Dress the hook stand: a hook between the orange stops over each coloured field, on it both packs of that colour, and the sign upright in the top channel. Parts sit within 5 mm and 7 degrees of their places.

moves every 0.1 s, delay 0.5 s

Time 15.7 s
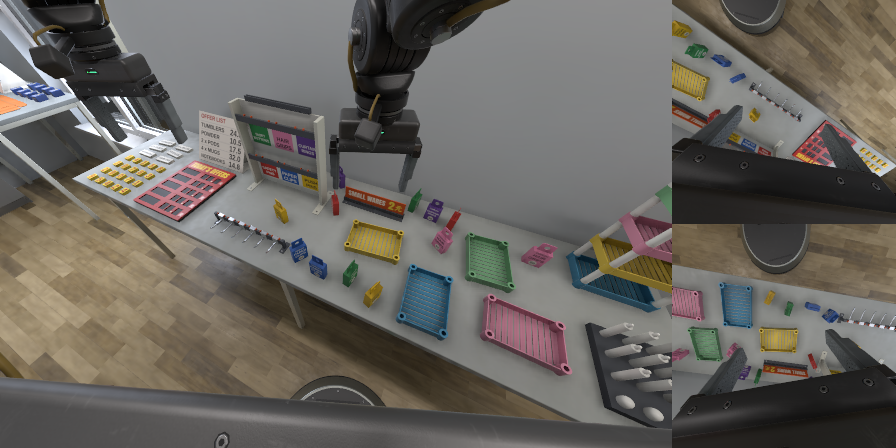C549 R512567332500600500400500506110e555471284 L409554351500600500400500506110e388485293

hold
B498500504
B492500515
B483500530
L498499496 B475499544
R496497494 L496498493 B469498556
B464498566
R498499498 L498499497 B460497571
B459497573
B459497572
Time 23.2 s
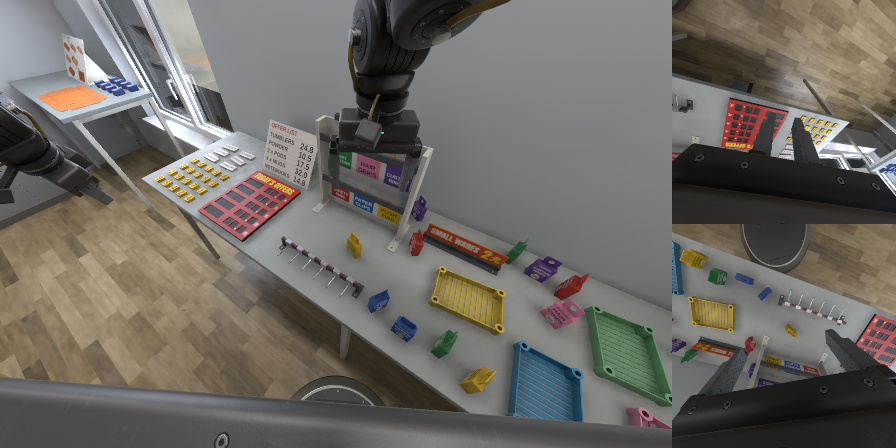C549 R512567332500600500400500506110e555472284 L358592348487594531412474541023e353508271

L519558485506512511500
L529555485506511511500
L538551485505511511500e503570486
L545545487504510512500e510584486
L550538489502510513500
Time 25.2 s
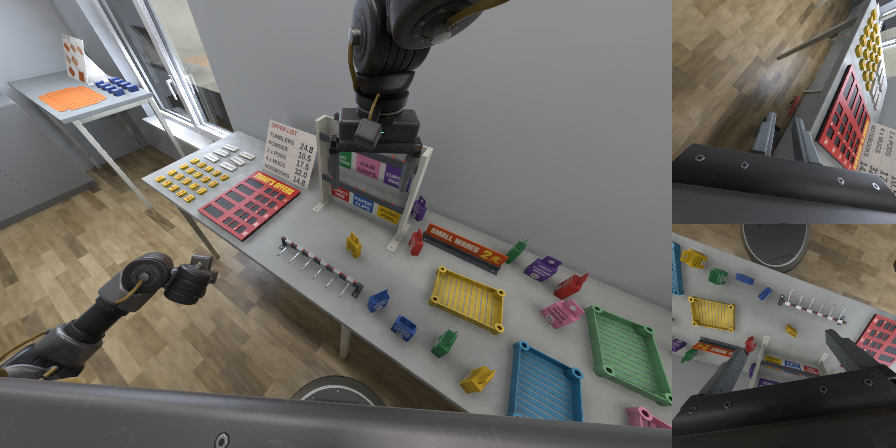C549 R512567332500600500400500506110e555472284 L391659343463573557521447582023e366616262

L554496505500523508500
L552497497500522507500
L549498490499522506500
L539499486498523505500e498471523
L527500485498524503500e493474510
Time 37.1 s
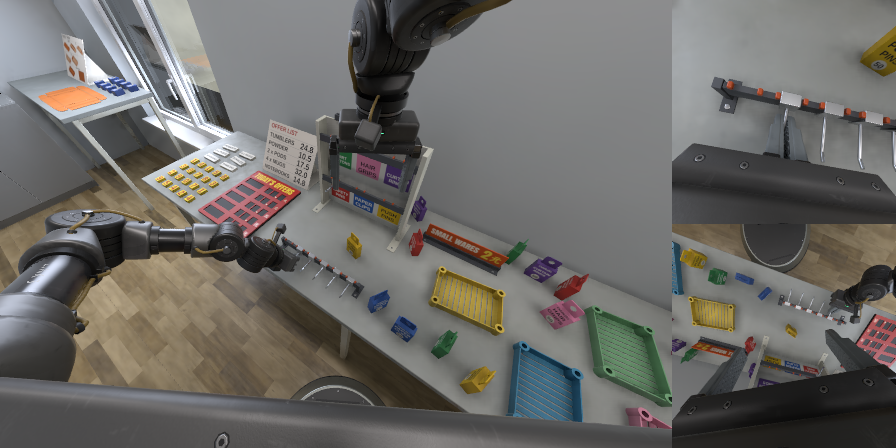C549 R512567332500600500400500506110e555472284 L463668358533582547582500443003e382583314

L511442521e513459518
L516443530e519456521
L518447536499500501500
L520448538
L520448540
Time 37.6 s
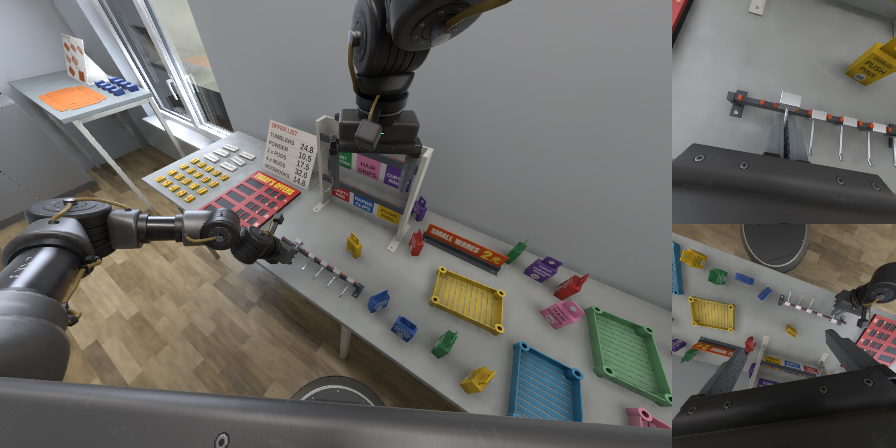C549 R512567332500600500400500506110e555472284 L463655359533582547582500443003e380575316

L519450539
L520448539500500500500
L520449539
L520450539500500501500
L521451540
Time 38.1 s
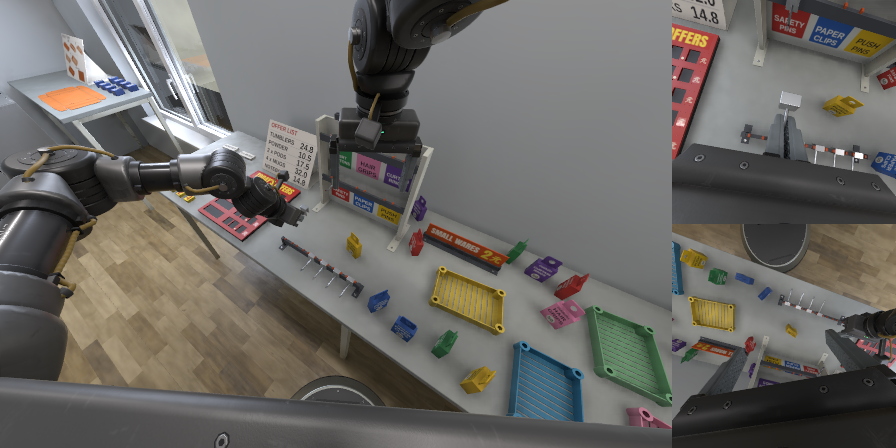C549 R512567332500600500400500506110e555471284 L470628373533582547582500443003e389556325

L522457541
L522466539
L519479532
L514489523
L507497513
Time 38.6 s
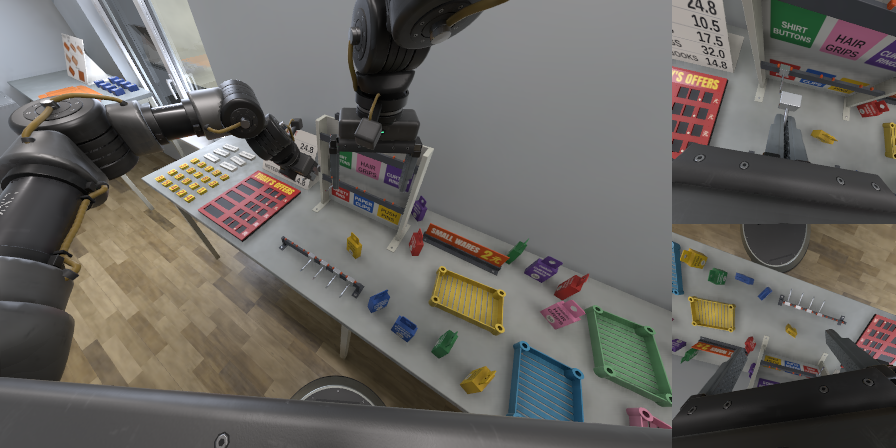C549 R512567332500600500400500506110e555471284 L480603393533583546582500443003e404541331

L503499506
L501500502
hold
L500500500
hold
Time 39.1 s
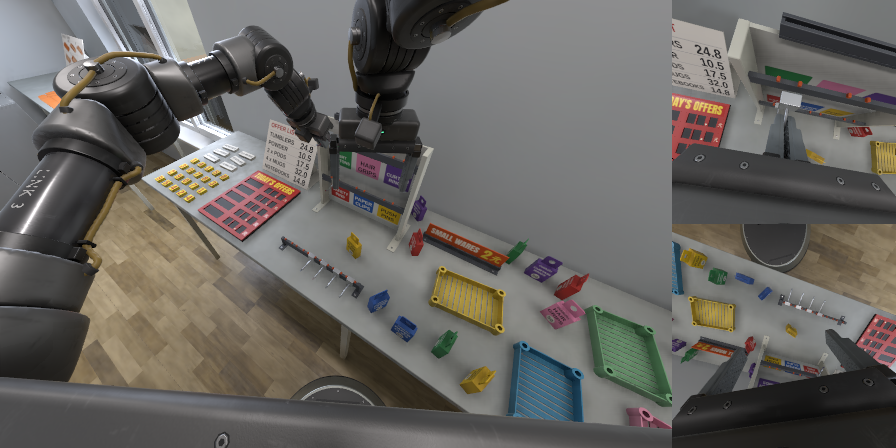C549 R512567332500600500400500506110e555471284 L489589409532583546582500443003e424532333

hold
hold
L503500506
L507501511500500499500
L509504513500499499500
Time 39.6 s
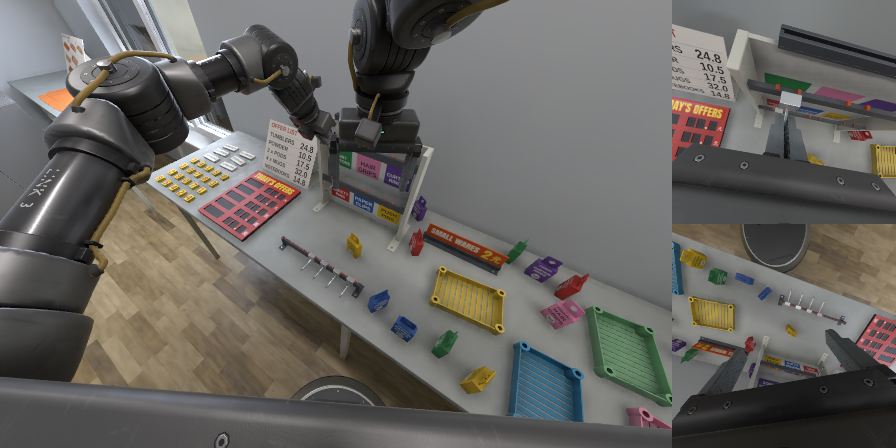C549 R512567332500600500400500506110e555471284 L490588411532583546582500443003e427532333

L507507510
L504509506
L501511502
L500513500
L500513500
L500510500
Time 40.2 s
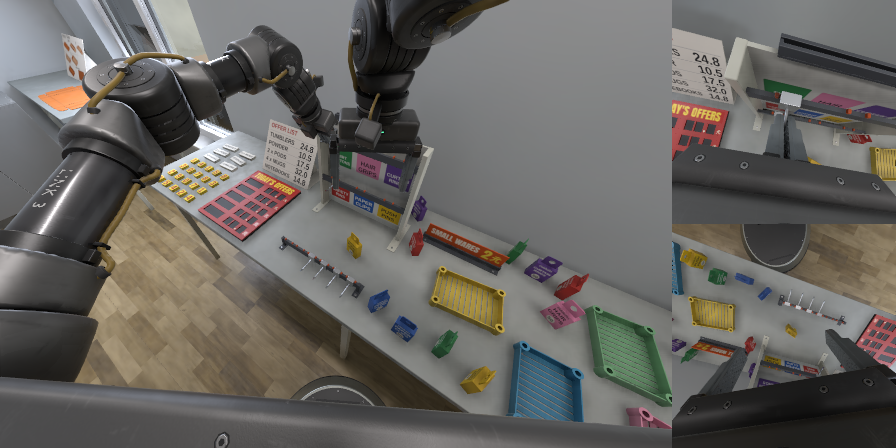C549 R512567332500600500400500506110e555471284 L492589415533583546582499443003e432533334

L500507500
L500503499
hold
hold
hold
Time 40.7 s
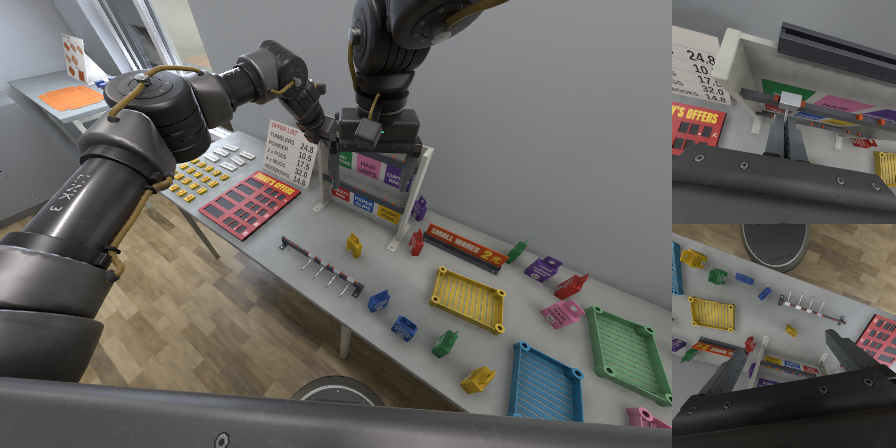C549 R512567332500600500400500506110e555471284 L493595416532582546582499443003e434536334

L500500500500500500518
hold
hold
hold
L497498495
L491495487
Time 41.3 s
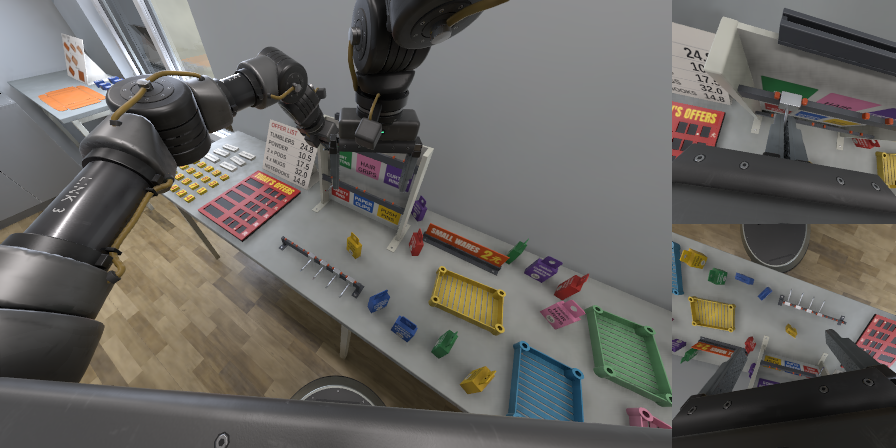C549 R512567332500600500400500506110e555471284 L493597416533582546582499443003e434537335

L483493475
L476493463
L475504454e445499492
L479521451
L484538450499500500503
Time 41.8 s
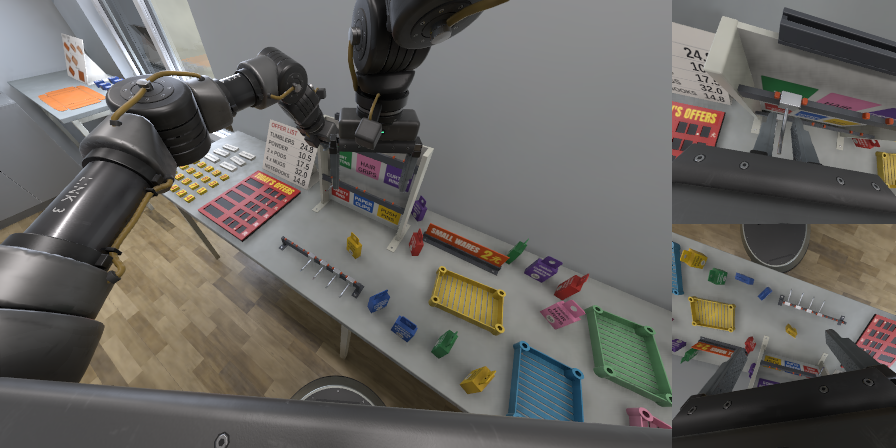C549 R512567332500600500400500506110e555471284 L493597416533582546582499443021e433537335

L488548452
L490550453
L490552451500501500500
L489550451
L489550451
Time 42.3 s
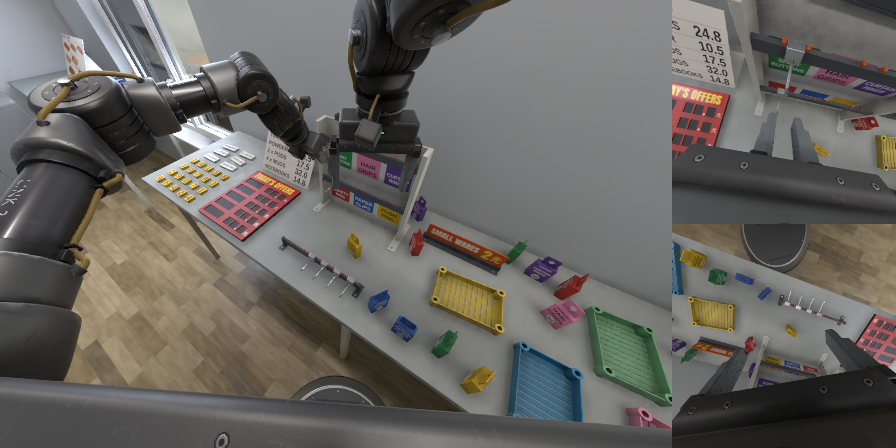C549 R512567333500600500400500506110e555472285 L483598398532582547583500444021e410537332

L489552451e485533490
L490552454
L491553458
L492554465
L494548475
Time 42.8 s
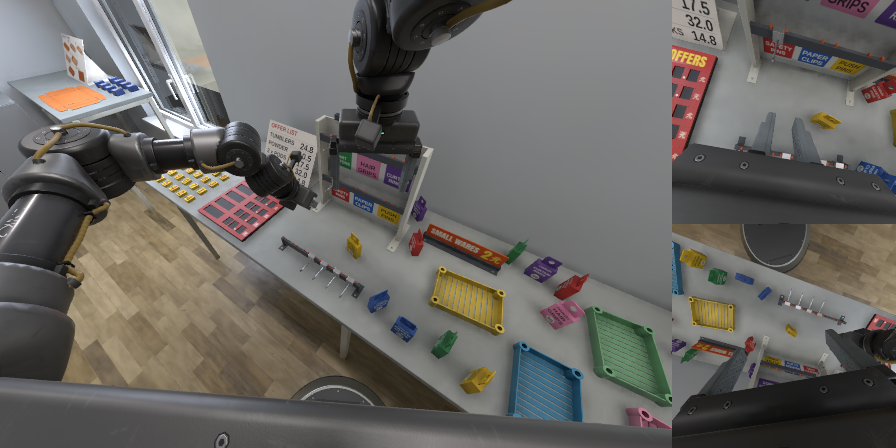C549 R512567332500600500400500506110e555472284 L477622374533582547582500443024e396552328

L496538486
L499524495
L500513498
L501505499
L500501500
